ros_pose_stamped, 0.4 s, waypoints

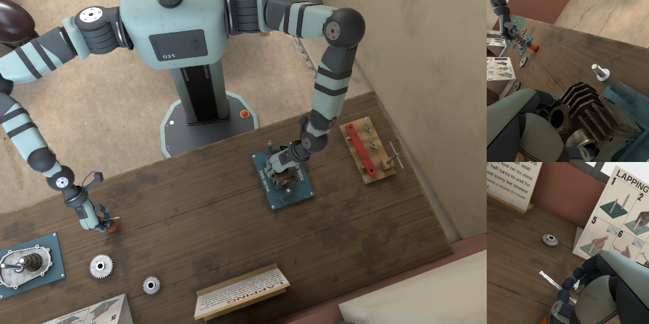R 538 -284 112, 0 37 -93, 100 -2 -1, 0, tips 15 31 90, 16 44 91, 6 36 57, -8 35 51. L 435 253 116, 0 12 -99, -17 98 12, 49, tips 13 -10 104, 18 -71 105, 5 -71 105, -10 -77 102. Base. Camera 802 117 1335, -31 2 -95, 12 99 -2
right_pose: {position: {x: 0.5382, y: -0.2838, z: 0.1125}, orientation: {x: -0.701, y: -0.688, z: -0.131, w: 0.135}}
right_gripper: {position: 0.0000}
right_thumb: {thumb_x: 0.0149, thumb_y: 0.0310, thumb_z: 0.0897}
right_index: {index_x: 0.0158, index_y: 0.0444, index_z: 0.0914}
right_middle: {middle_x: 0.0056, middle_y: 0.0364, middle_z: 0.0567}
right_ring: {ring_x: -0.0082, ring_y: 0.0347, ring_z: 0.0506}
left_pose: {position: {x: 0.4354, y: 0.2528, z: 0.1158}, orientation: {x: -0.084, y: 0.995, z: 0.059, w: 0.003}}
left_gripper: {position: 0.0487}
left_thumb: {thumb_x: 0.0126, thumb_y: -0.0096, thumb_z: 0.1040}
left_index: {index_x: 0.0178, index_y: -0.0712, index_z: 0.1047}
left_middle: {middle_x: 0.0048, middle_y: -0.0708, middle_z: 0.1050}
left_ring: {ring_x: -0.0101, ring_y: -0.0772, ring_z: 0.1020}
base: {forward: 0.0000, left: 0.0000, turn_left: 0.000}

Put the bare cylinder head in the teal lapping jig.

right_pose: {position: {x: 0.5380, y: -0.2843, z: 0.1124}, orientation: {x: -0.699, y: -0.689, z: -0.133, w: 0.137}}
right_thumb: {thumb_x: 0.0149, thumb_y: 0.0330, thumb_z: 0.0897}
right_index: {index_x: 0.0158, index_y: 0.0431, index_z: 0.0905}
right_middle: {middle_x: 0.0056, middle_y: 0.0364, middle_z: 0.0571}
right_ring: {ring_x: -0.0082, ring_y: 0.0348, ring_z: 0.0506}
left_pose: {position: {x: 0.4374, y: 0.2526, z: 0.1058}, orientation: {x: -0.095, y: 0.994, z: 0.059, w: 0.001}}
left_gripper: {position: 0.0337}
left_thumb: {thumb_x: 0.0164, thumb_y: -0.0516, thumb_z: 0.0900}
left_index: {index_x: 0.0181, index_y: -0.0452, index_z: 0.1006}
left_middle: {middle_x: 0.0019, middle_y: -0.0598, middle_z: 0.1030}
left_ring: {ring_x: -0.0087, ring_y: -0.0662, ring_z: 0.1020}
base: {forward: -0.0001, left: -0.0002, turn_left: 0.000}
